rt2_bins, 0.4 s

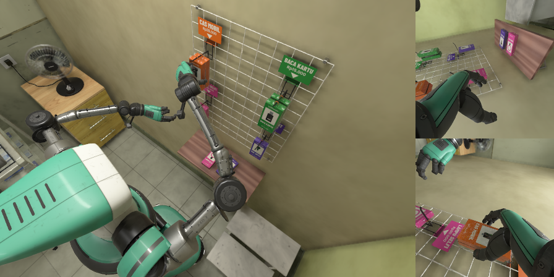R 555 110 562, 86 5 -51, -7 100 -1, 69, tips 15 5 125, 24 89 126, 7 89 126, -10 42 57, -22 41 51. L 488 270 265, 87 3 -50, -4 100 -1, 76, tips 15 -1 125, 23 -92 126, 6 -92 126, -10 -40 66, -21 -39 59. Base. Camera 101 -342 1131, 40 34 -85, 66 -75 1

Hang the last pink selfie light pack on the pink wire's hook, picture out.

0 126 128 129 128 128 128 52 128 128 128 128 127 128 128 128 128 128 128 131 128 128 131 128 128 128 128 128 128 53 128 128 128 128 128 128 128 128 128 128 128 128 128 128 128 128 128 128
